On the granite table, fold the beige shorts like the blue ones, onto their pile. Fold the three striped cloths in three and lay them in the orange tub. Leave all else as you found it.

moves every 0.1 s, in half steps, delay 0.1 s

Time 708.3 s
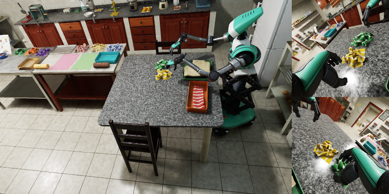C543 R547786728489599487406486470054t515512624i521581625m504582625r487582622l473584610e652773754 L532786656495599516575514435055t514488624i521418625m504418625r487418621l473416609e617769588

L500500500
hold
R495500496t500499500i500501500m500501500r500501500l500501500 L496500505t501501500i500499500m500499500r500499500l500499500
R486502493501502504500 L492502512501500504500
R475506487501506509500t500497500i500503500m500503500r500503500l500502500 L486506522504500508500t500503500i500498500m500498500r500498500l500498500
R466510483500508511500i500502500 L480512531505500510500t500502500i500498500
R458514481502510513500t500496500i500503500m500503500r500503500l500503500 L476514538506498513500t500503500i500497500m500497500r500497500
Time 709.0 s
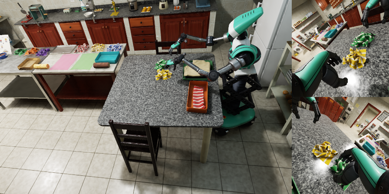C543 R545786727486598488406483472057t515511624i521583625m504583625r487583622l473586610e651773753 L531787658493598516575516435057t515489624i521417625m504417625r487417621l473414609e617770589

R454516479501510515500 L475518540508498513500l500499500
R457520478501510515500t500496500i500504500m500503500r500503500l500503499 L476522538507498515500t500504500i500496500m500496500r500496500l500497500
R458522481501512515500 L478524537507498515500
R461526480502512518500t500496500i500504500m500504500r500504500l500503499 L479528535507496515500t500504500i500496500m500496500r500496500
R462528480502512518500 L479530535507496515500l500498499
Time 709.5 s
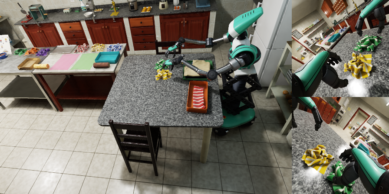C543 R533791722474596490406472480066t515506624i521587625m504587625r487587622l473590609e647775746 L524792668481596522573529438066t515493624i521413625m504413625r487412622l473410609e617773596

R464532481502512518500t500496500i500504500m500504500r500504500l500503499 L480534531507498515500t500504500i500496500m500496500r500496500l500496499
R466534482501512520500 L482536532507498517500
R470540483500510517500m500502500r500503500l500502499 L485542529507498515500t500503500
R473540482500506511500 L486542527
R476544483m500501500 L488546523
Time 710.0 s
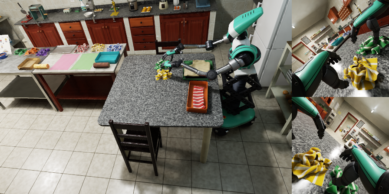C543 R523799718458591495410458489075t515502624i521592625m504591625r487592622l473593608e647779739 L518801677468591527569542441075t515498624i521408625m504408625r487408622l473407608e618777602

R479546486 L490546522501498503500l500499500
R483548490 L493550519
R484548490 L493552514500500500500
R488548492 L492550512
R491550495 L493550513
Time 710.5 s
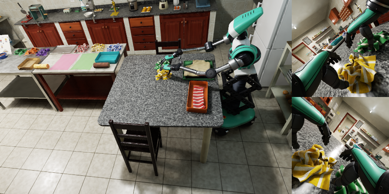C543 R518810714457590495411457490076t515502624i521592625m504592625r487593622l473592608e643778731 L516812682466590528569544442076t515499624i521408625m504408625r487407622l473406607e619778610

R495546496 L495546509
R498534499 L496534505
R498520499 L497520503
R500508500 L499508502
hold
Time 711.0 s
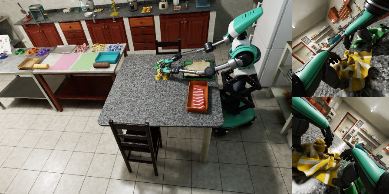C543 R516822713457590495411456490076t515502624i521592625m504592625r487593622l473592608e641777726 L514824684467590528569544442076t515499624i521408625m504408625r487408622l473407608e619777617

R502500501500502500500
hold
hold
R501498498
hold
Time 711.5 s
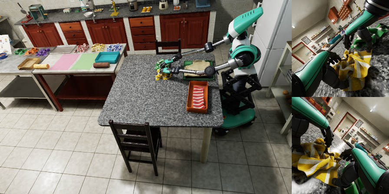C543 R516822713457590495411456491076t515502624i521592625m504592625r487593622l473592608e641777726 L514824684467590528569544442076t515499624i521408625m504408625r487407622l473407608e619776617

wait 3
R500500500 L500500500
R500502500 L500502500
R500502500
R500504500 L502502501
hold
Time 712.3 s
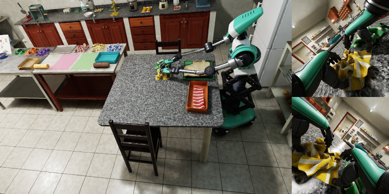C543 R516823713457590495411456491076t515502624i521592625m504592625r487593622l473592608e641777726 L514824684467590528569544442076t515499624i521408625m504408625r487407622l473407608e619776618

R500504500 L500502500
L500502500
R500504500 L500502500
L499504496
R502506501500498500500t501499501 L498504489
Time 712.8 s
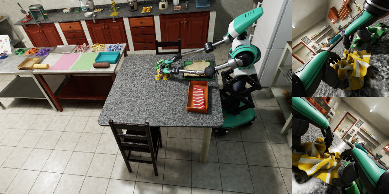C543 R516823713457590495411456490076t515502624i521592625m504592625r487593622l473592608e641776725 L514825684466590528569544442076t515499624i521408625m504408625r487407622l473407608e619776618

R503506499 L495504477
L496504471
R503508499 L494504468
R503508497 L496504469498498499500
R503508497501498498500 L496504469
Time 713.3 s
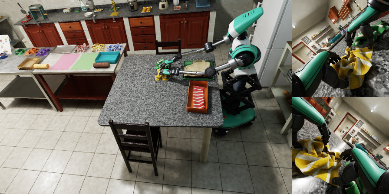C543 R516823713457590495411456490074t514503625i521592625m504592625r487593622l473592608e641777725 L513825679466590528569544442074t515497624i521408625m504408625r487407622l473407608e619777615

R505506498t502496499 L497504467t500503500
R506506496 L497504467
R506506496t502495499 L497504467t499504500
R506506496 L499504468
R508506496t502495500 L499504468501498498500
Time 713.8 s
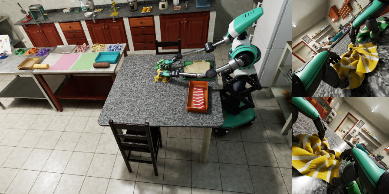C543 R517823712457590495410457488075t515503624i521592625m504592625r487593622l473592608e642778726 L513825671467590527570543443074t516497625i521408625m504408625r487407622l473407608e620779609

R508506496499498497500 L499506468t498504500
R508506496 L499504468
R507508498 L499504468498500499500
R508508496 L499506468
R508506496500498500500t500496499 L499504468t500499500i500503500m500501500r500504500l500503501
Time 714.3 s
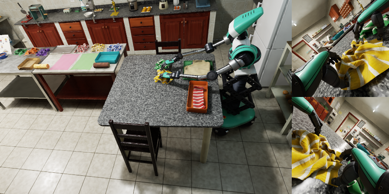C543 R519823711458591494410458488076t516501625i521592625m504592625r487593622l473592608e643780728 L512825664467591527571542443075t515498625i521408625m504408625r487408622l473407608e620781604

R510506495 L501504466500498500500t500492501i500506501m500503500r500506500l500505502
R510508495 L501504466t501485500i500509500m500505499
R512506496501500498500 L503502469t500503499i500497500m500499500r500496500l499495498
R513506494 L503500469
R515506495501498498500 L504500472501500498500
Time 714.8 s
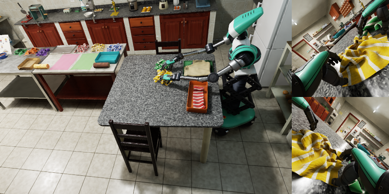C543 R521823709459591494410458487076t515501624i521592625m504592625r487593622l473592608e645783729 L513826654467591526571542444061t516489625i521415626m504411625r487412622l473411609e622783598

R517506493 L506502470499498497500
R522506491 L510504472t499504500
R526506488 L514504473
R527506489500498500500 L519504477t499505500
R528506487t500498500 L524504479498498499500t499505499
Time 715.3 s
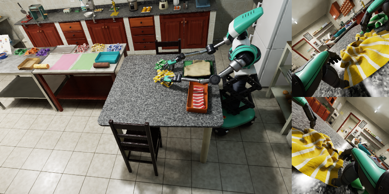C543 R526824707460591494410459486077t515500624i521592625m504592625r487593622l473592608e649787732 L515826647468591525572541444074t515497625i521408626m504408625r487407622l473408608e624784592

R530506487501498498500 L526504482
R530506487 L527504484t500504499
R529506489 L528504487
R529506489499498497500t501498500 L530504487501500498500
R529506489 L529504489
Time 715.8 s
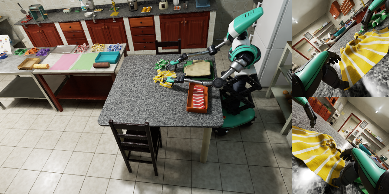C543 R533824704460592494410460484076t514501624i521592625m504592625r487593622l473592608e655792734 L521826643468592524573540444076t514499624i521408626m504408625r487407622l473408608e630788583

R529506489 L529504489t501503500
R528506487 L529504491500498500500
R523506489 L524504494
R517506493 L518504498
R509506499 L509504499t502503499
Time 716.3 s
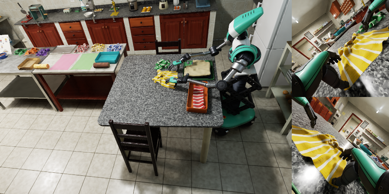C543 R540824701461592493410461483076t515501624i521592625m504592625r487593622l473592608e660796736 L528826640468592523574540445076t514499624i521408626m504408625r487407622l473408608e635790577

R504506499
Rt501497500
hold
Lt501502500
R502506501 L502504501
R506506500 L504504499
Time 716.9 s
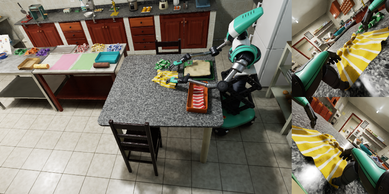C543 R541824700461592493410461484076t515502625i521592625m504592625r487593622l473592608e661797736 L530826640468592523574539445076t515499624i521408626m504408625r487407622l473408608e636791576

R511506500t502497500 L508502494
R515506499 L512502491
R516506497 L512504489t501502501
R518506496t501496499 L512504489501500498500
R518506498 L512504489
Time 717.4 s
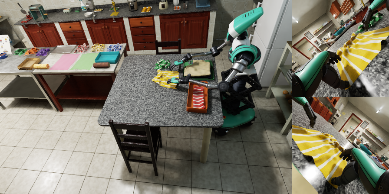C543 R544824700461592493410461483075t516502625i521592625m504592625r487593622l473592608e663798737 L532826638468592523574539445075t516498625i521408626m504408625r487407622l473408608e638791573

R513506498t500496499 L512504491
R509506499 L508504494t500504499
Lt499504499
hold
Lt499504499
hold
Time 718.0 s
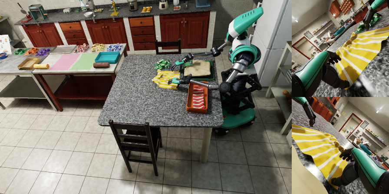C543 R546824699461592493409461484076t516501624i521592625m504592625r487593622l473592608e665800737 L534826636469592523574539445076t516499624i521408626m504408625r487407622l473407608e640791571

R500500500t499496500 L500498500
R500492500 L500488500
R500476500501500498500t499498500i500499500m500499500r500499500l499501500 L497474501500500500500t500498500i500501500m500501500r500504500l500502501
R500460500501502496500t500502500 L497458501499498497500t500490501i500503500m500502500r500506500l500504501
R497452501501504490500t500505500i500496500m500496500r500496500l500498501 L499450502494494492500t500494501i500504500m500504500r500504500l500502501
R496452501502508484500t500505500r500496500l500497501 L497452503490488486500t500489501i500505501r500504500l500503500
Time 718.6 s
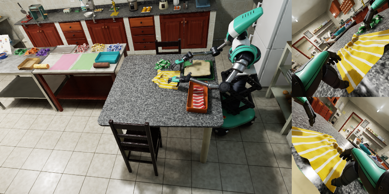C543 R546818700464593494408463484077t515499624i521591625m504592625r487592622l472593608e664799738 L534820636470593522575537446071t515496625i521410626m504409625r487411622l473411609e639790570

R491454501502512477500t500505500i500495500m500495500r500496500l500496501 L491452507490486481500t500500499i500501500m500501500r500502500
R487456500502512475500t500505500i500496500m500495500r500495500l500496501 L487456508488484479500t500499500i500504500m500504500r500503500
R485456501502512475500t500505500i500495500m500495500r500495500l500495500e447448494 L484458509488484479500t500498500i500502500m500505500r500505500l499504500
R484460503502512475500t500505500i500495500m500495500r500495500l500495500e446438502 L482460508488484481500t500496500i500503500
R483466507504512478500t500505500i500495500m500495500r500495500l500496500e454440498 L482464508488486481500i500503500m500505500r500505500l500505500
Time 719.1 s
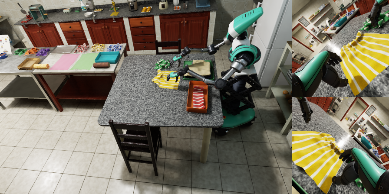C543 R544807700482598498402482493062t515507624i521584625m504584625r487585622l473586609e653790735 L531809638485598510587518454061t515491625i521415626m504415625r487416622l473415609e630784576

R485474505502510484500t500505500i500496500r500496500l500497500e464454489 L487472508491488484500t500497500m500505500
R490482503501506490500t500505500 L490482505494492492500t500497500i500504500l500501500
Rt500508500i500496500m500498500 L495492502497496497500t499500500i500500499m500501500
Rt500501500i500499500m500499500 Lt500490499i500505499m500503499
Rt500501500 Lt500499500i500502500m501500500
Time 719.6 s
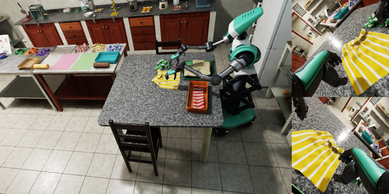C543 R542803701493600500400493499048t515515624i521578625m504579625r487580622l473582609e645780733 L529804639494600503591507460053t515487625i521418625m504420626r487420622l473418609e623778583

R500500500500500500500t500498500 Lt501494499i500504500m500502499
R500500500i500501500 Lt500503500i500500501m500499500
R502500501 L502500501 B500501500
R502500505 L503500503i500499500 B500502500
R503500510 L504500508t500502500 B500504500
R504498512 L504500512 B501507500
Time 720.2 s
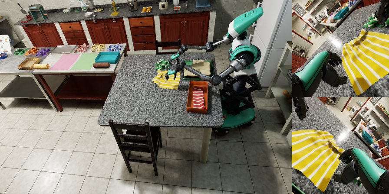C543 R542803701493600500400493499050t515514624i521579625m504579625r487580622l473582609e645780733 L529804639493600503591507460049t515485624i521421626m504421625r487420622l473418609e623778583

R505498515 L505498515 B501509499
R505500517 L507498517 B501511499
R505500521 L507500522 B501513499
R508498524 L510500525 B502514499
R510498527 L510500527 B502515499
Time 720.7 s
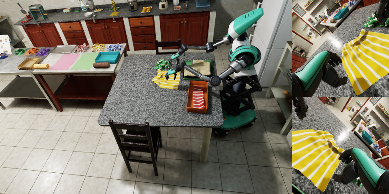C543 R542803701493600500400493499050t515514624i521579625m504579625r487580622l473582609e645781731 L529804639493600503591507460050t515486624i521421625m504421625r487420622l473418609e621779580

R509500529 L509500529 B501516499
R510502531 L511500529 B501516499
R510498527500498500500 L511498527 B502516499
R510498527 L511498527500498500500 B502516499
R507500528 L509500529 B501516499
